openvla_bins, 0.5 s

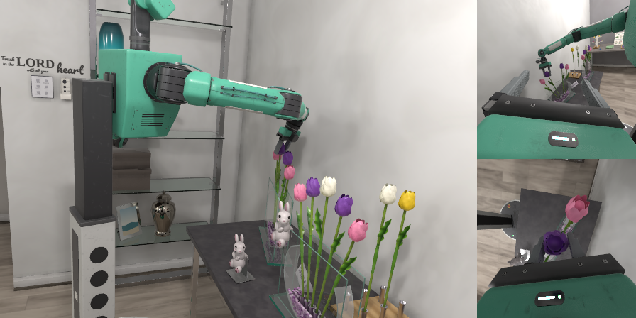R 199 -36 1733, -37 84 39, 72 -1 69, 44. L -307 -387 1849, 81 26 -53, -58 52 -63, 110. Base. Camera 1528, 8 -97 -23

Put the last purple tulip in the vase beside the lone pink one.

128 129 128 128 128 128 167 128 128 128 128 128 128 255 128 128 128
